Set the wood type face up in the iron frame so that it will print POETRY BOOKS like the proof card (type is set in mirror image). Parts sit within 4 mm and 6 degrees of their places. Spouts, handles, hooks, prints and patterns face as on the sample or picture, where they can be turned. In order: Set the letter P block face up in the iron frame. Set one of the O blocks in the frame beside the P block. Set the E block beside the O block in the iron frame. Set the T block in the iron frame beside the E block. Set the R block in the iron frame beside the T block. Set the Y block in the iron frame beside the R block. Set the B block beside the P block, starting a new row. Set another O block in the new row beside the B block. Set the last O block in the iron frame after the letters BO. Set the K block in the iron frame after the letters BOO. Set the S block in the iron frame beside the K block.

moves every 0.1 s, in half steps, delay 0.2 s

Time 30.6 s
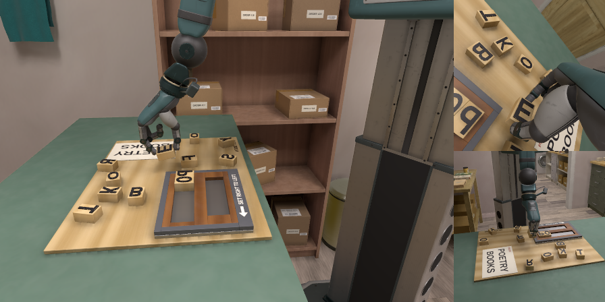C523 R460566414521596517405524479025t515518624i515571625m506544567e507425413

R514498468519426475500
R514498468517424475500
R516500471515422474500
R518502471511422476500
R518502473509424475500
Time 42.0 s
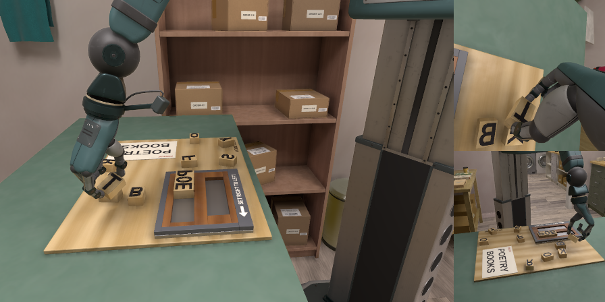C523 R444565373498586550460545420024t514519624i515572625m507544567e508439387

R541500508517428475500
R541500508513428474500
R541500508509430473500
R541502510508430471500
R540504512504432470500
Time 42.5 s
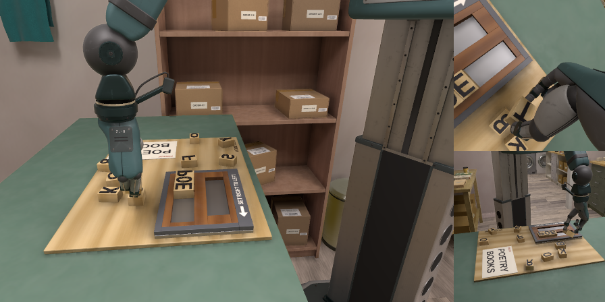C523 R455565375479580556528560425024t515519624i515572625m507544567e509439384

R538506512500432469500
R538506512496432467500
R538506514492434466500
R536506513490438466500
R532506512488442467500
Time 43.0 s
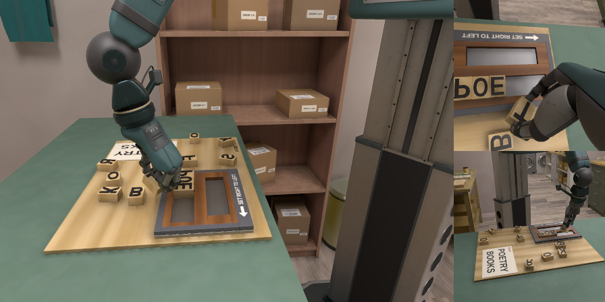C523 R466567378471587539582544463024t515519624i515572625m507544567e509441384

R531506510486448469500
R525506509487458473500
R519506508488468477500
R513504505491478484500
R508502502496488491500
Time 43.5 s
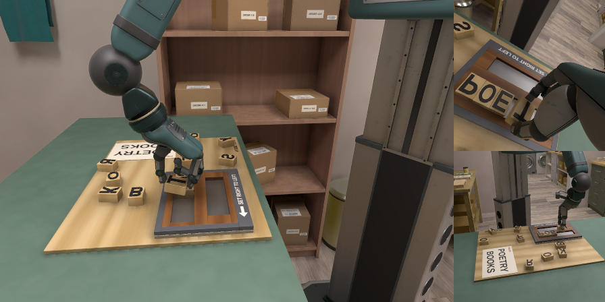C523 R474568380484597516599516504024t515519624i515572625m507544567e509446385

R502500500498496498500
R500500500
R500500500500500500500
hold
hold
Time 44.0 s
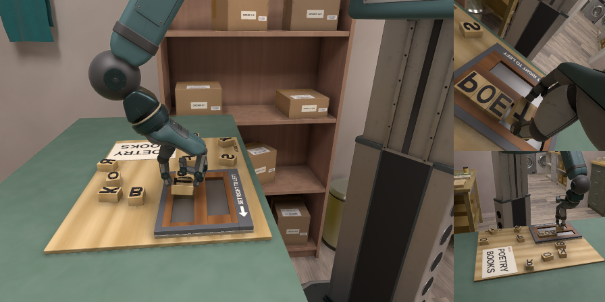C523 R476569381489599512599510512024t515519624i515572625m507544567e509447385

R500506498
R500512500500498500500
R500518500
R500522502
R502518502500500502500
R502510502
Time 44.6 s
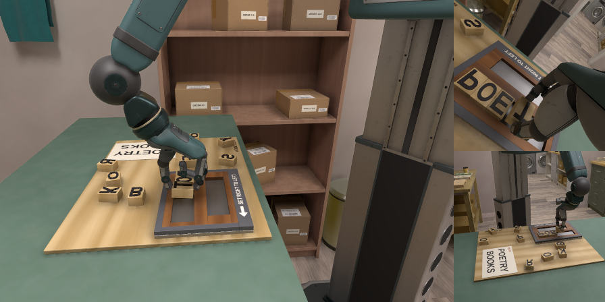C523 R476572380489599511599510512024t515519624i515572625m507544567e509451385

R502504500
R502504500500500498500
R500506502502500492500
R494508501505500487500
R494510501505500487500
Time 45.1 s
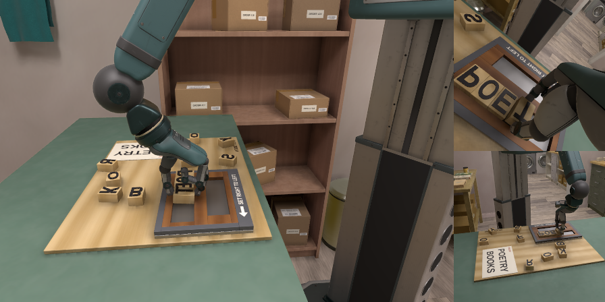C523 R476575381489599511599509512024t515519624i515572625m507544567e509454385

R496508501502500490500
R498504502501500494500
hold
Rt502505499
hold
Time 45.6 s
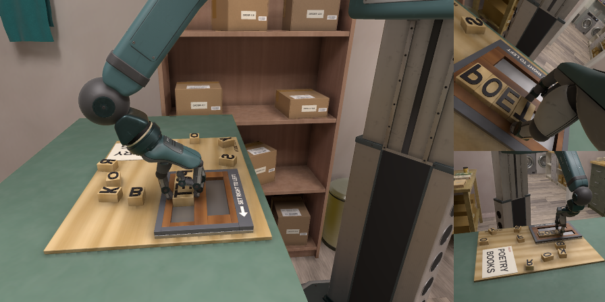C523 R475576381499599514599500512024t515519624i515572625m507544567e510464386

Rt501504500i500496500
Rt500501500i500499500
R500502500t499499500i500501500
R500500500t499497500i500503500
R502496500t500495500i500505500
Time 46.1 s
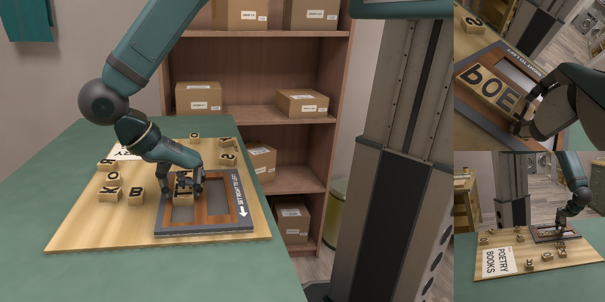C523 R475576381499599514599500512025t515518625i515573626m507544567e510464386

R500488500t500490500i500510500m500500503
R500482500t500493500m500500505
R498476502501504504500m500500506
R495476505505510507500
R486482509511522514500
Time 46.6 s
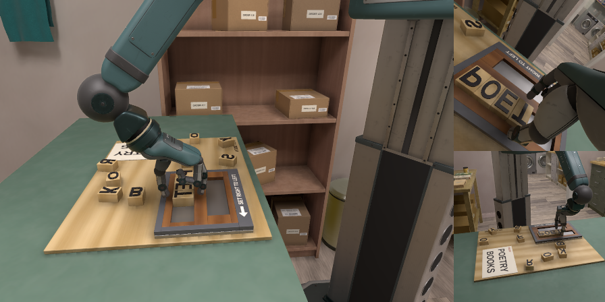C523 R475574381498599514599500512039t515509625i515583626m507544571e509459386

R478488516516536522500m500500501
R471490521521548529500
R465490524522558533500
R462490525522564535500m500500501
R460490525518566532500
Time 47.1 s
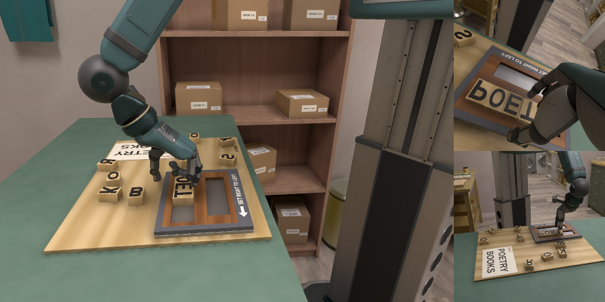C523 R469569386486594530596520482040t515509625i515584626m506544574e507451389

R458492526516568532500
R458494526514570531500
R458494528510570531500
R458494528508570530500
R457496530504572529500
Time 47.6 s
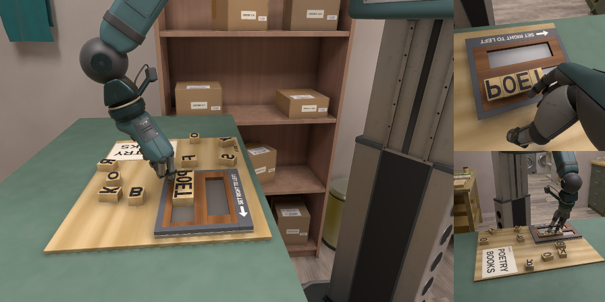C523 R458567394488583555557551436040t515509625i515584626m506544574e506446395

R457498530502574529500
R455498530501574529500
R455498530497574528500
R455500534495574527500
R457502534490574529500
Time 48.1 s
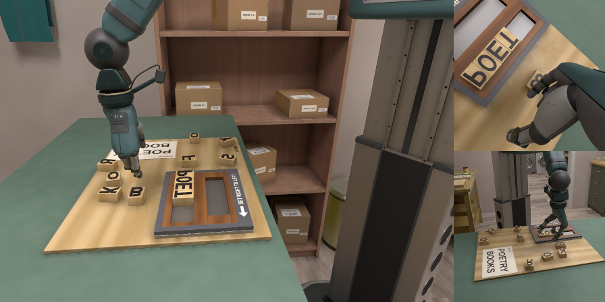C523 R447566402507580560489560421040t515509625i515584626m506544574e505444402

R459504535488574528500
R459504535484572528500
R461506535482572527500
R462508537480572529500
R462510537478570528500
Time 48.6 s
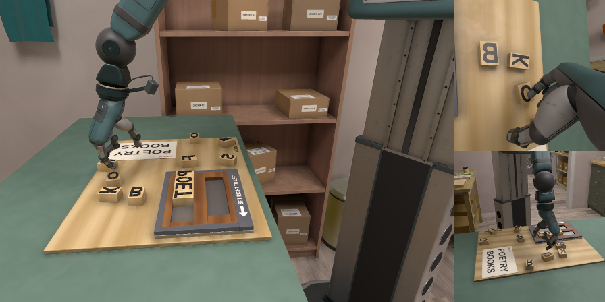C523 R436567411521589540426541446040t515509625i515584626m506544574e504444410

R462510537474568528500
R464510538474564530500
R469510533474556528500
R476510528477546524500
R481508523480536519500
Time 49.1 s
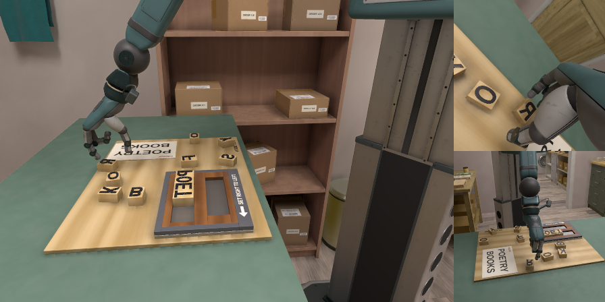C523 R425570420511599506401511498040t515509625i515584626m506544574e504447418

R489508516486524511500
R492504511492514509500
R497502506497506506500
hold
hold
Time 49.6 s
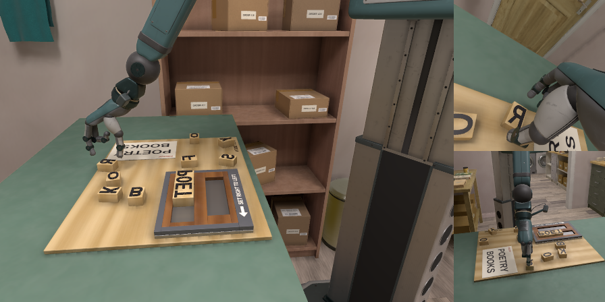C523 R420572424498600490403500523040t515509625i515584626m506544574e505450420

hold
R500508500t500504500i500496500
R500516500
R500522500t500504500i500495500
R498522500t500504500i500495500
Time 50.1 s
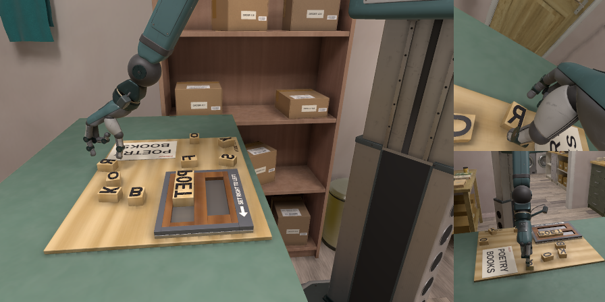C523 R421574424497600490403500523036t515511625i515581626m506544574e505452420

R500520498i500495500
R500514498t500504500i500495500
R500508500t501504500i500494500
R500504500t501504500i500494500
R500502500t500504500i500494500
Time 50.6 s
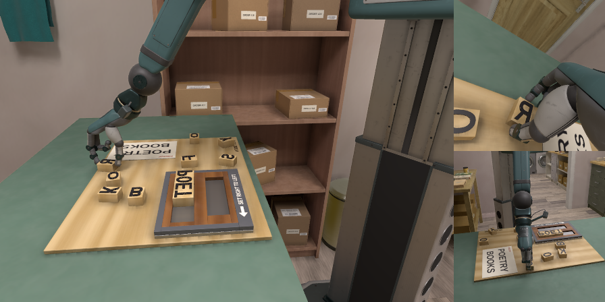C523 R420578423497600490403500523027t515517625i515573626m506544574e505457420

R500502500500500498500t500502499i500497499m500500499
Rt500505499i500495499m500500497
R500498500
R500488500t500507499i500494499m500500497
R500474500i501494499m500500497
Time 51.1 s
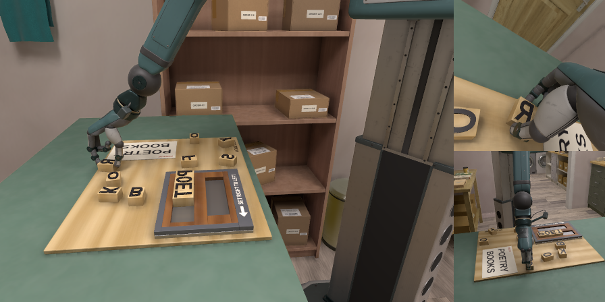C523 R420578424498600490403500523025t515518624i515571626m507544572e505457420

R504462499m500500497
R510454492
R525458476498498500500m500500497
R543466457498496498500
R565472437497494495500
